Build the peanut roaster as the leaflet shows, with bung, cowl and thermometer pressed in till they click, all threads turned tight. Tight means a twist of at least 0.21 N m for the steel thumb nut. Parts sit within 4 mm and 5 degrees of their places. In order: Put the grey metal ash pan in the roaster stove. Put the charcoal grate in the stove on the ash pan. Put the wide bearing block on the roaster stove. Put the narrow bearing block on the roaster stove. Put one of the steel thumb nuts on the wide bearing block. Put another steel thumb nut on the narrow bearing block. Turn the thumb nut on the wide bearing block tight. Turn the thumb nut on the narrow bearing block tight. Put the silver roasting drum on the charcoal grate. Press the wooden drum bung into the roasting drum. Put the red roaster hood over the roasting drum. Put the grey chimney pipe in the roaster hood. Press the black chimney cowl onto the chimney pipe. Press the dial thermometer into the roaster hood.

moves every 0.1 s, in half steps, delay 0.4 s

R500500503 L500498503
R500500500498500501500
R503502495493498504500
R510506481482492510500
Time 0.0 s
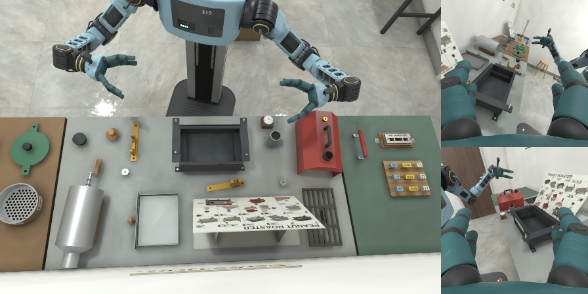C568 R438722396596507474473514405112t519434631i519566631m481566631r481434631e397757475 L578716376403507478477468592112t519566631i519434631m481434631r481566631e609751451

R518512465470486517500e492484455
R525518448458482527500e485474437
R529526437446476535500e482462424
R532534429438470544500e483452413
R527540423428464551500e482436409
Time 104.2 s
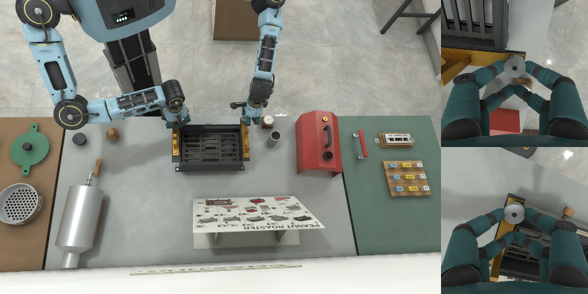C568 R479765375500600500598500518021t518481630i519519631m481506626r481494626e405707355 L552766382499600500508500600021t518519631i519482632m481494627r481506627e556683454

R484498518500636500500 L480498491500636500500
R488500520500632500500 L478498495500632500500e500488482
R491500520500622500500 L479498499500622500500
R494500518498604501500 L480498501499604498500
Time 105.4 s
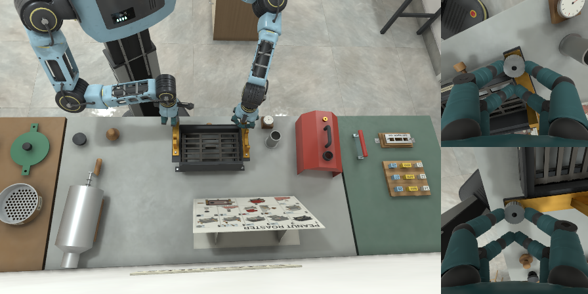C568 R474765380499600499493499400021t518481630i519519631m481506626r481494626e398719376 L546766378499600501594501466021t519518631i519481632m481494627r481506627e556681448

R497500497500472500500t500497500i500503500m500503500r500497500 L502494499500472500500t500504500i500497500m500497500r500503500
R500498490502436499500t500495500i500504500m500504500r500496500 L507490499500436500500t500505500i500495500m500493501r500507501
R500500484502400499500t500496500m500504500r500496500 L513486500500400500500t500507500i500495499m500488502r500512502
R505498481500376500500t500499500m500506501r500494501e509466433 L518486503500376500500t500503500i500497499m500487503r500513503e501500507
R509500482500368500500m500510503r500490503e515462433 L519488508501368502500i500500499m500489503r500511503e502500509
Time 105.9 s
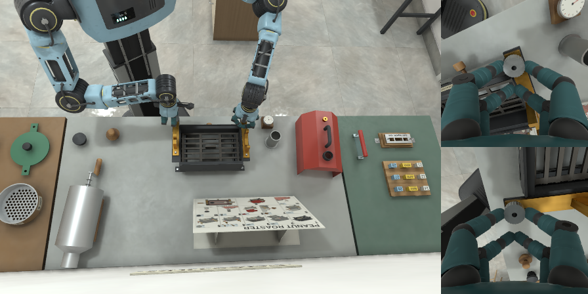C568 R474765380499600499497499400025t518480630i519521631m481507627r481493627e398719375 L546765378500600500596500471025t519520631i519479632m481493627r481507627e556681448

R513498484500366500500t500500501m500511503r500490503e520460439 L519492513501366502500t500499500m500493502e503502513
R515498487503366500500m500509503r500491503e524462447 L516496516500364500500m500496501r500504501e501506517
R516498492503366500500m500506502r500494502 L511498520500364500500e501508517
R517498496502366499500m500504501r500496501 L507498521500364500500m500498500e501508520
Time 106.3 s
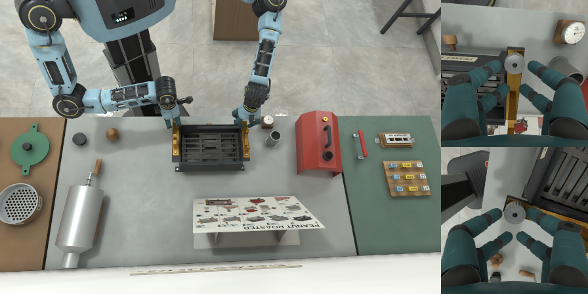C568 R475765377500600499554499416032t518476630i519524631m481512627r481488627e400714365 L549763378499600500595501530035t519525631i519474631m481482630r481518629e556681450

R520498502500364500500r500497501 L502498522500366500500e501508520
R518498506500364500500 L498498523500366500500r500501500e501508523
R516498510501364502500 L495498522500366500500e501508523
R516498513501366502500 L491500523500364500500e499510521
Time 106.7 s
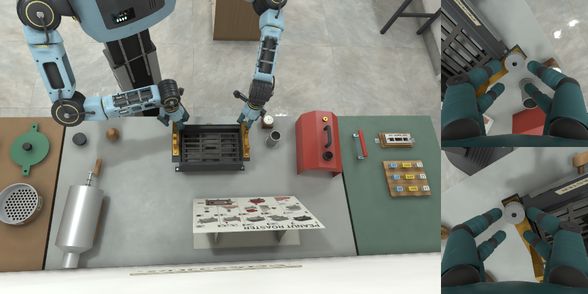C568 R478765375500600500599500483032t518476631i519524631m481522630r481478630e404707356 L552763381499600500542501591033t519525631i519475631m481477631r481523631e557682454

R512498518500366500500 L485498520500364500500e497510518
R508500519500366500500 L483498517500364500500e496512517
R504500520502366499500 L479498512498366501500e495514512
R499500521501366502500 L475500508500366500500e494516508
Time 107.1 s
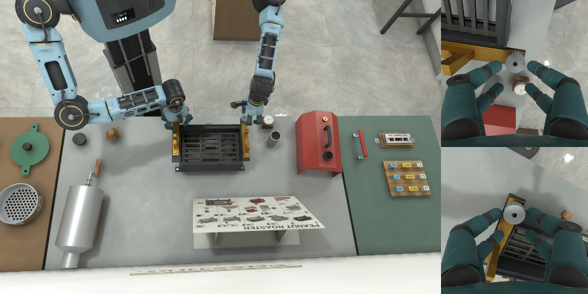C568 R481765376500600500579500562032t518476631i519524631m481524631r481476631e410702351 L552763384499600499462501592033t519525631i519475631m481476631r481524631e557683458

R495498522501366502500 L475500505500366500500e491518502
R491498520501364502500 L476500499500364500500e490518498
R487498519500364500500 L478504495500364500500
R483498517500366500500 L478510492500366500500
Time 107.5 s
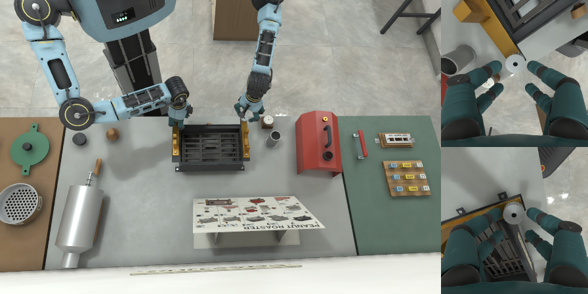C568 R483765379500600500508500600032t518476631i519524631m481524631r481476631e415696348 L549763387500600499406500534033t519525631i519475631m481476631r481524631e556686461

R480498514500378500500 L480512488500376500500
R482500510501394502500 L483512488500394500500
R487500506501430502500 L489508493500430500500
hold
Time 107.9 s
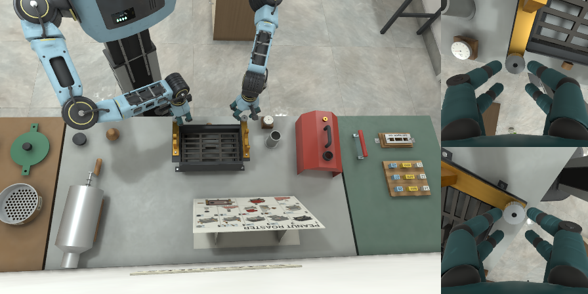C568 R482765383500600500431500573032t518476631i519524631m481524631r481476631e418690345 L545763387500600499411500453033t519525631i519475631m481476631r481524631e554689460

L497500500
hold
hold
R499498498500512497500t500512500i500488500m500489501r500512500 L498498501500510500500t500488500i500511500m500512500r500489500
